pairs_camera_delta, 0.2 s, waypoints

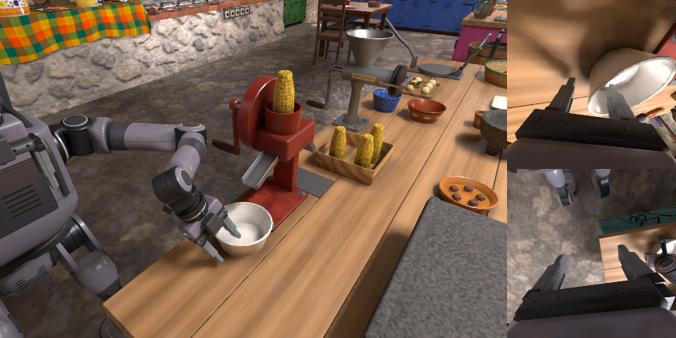R -384 42 502, 1 82 57, 61 -45 65, 94. L -65 177 726, 46 70 54, 58 -70 42, 58. Camera 1445, -1 -82 -57

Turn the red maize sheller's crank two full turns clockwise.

L: position x=-4 y=-5 z=-4
